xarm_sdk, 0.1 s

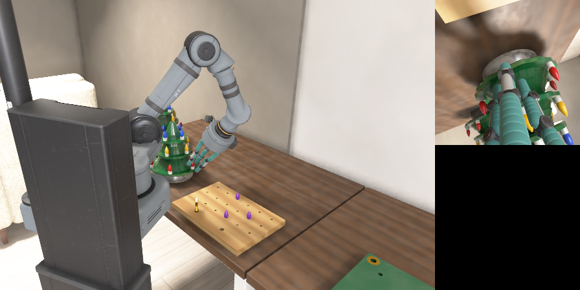R 442 -28 75, 13 58 -80, -99 1 -15, 29. Base. Camera -592 -503 664, 85 32 -41, 36 -93 1
arm.set_servo_cartesian([442.3, -27.7, 74.8, -169.4, 35.3, -84.1])
arm.set_gripper_position(192)
base.move(0.0, 0.0, 0.0)

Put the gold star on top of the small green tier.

arm.set_servo_cartesian([442.3, -27.7, 84.8, -169.4, 35.3, -84.2])
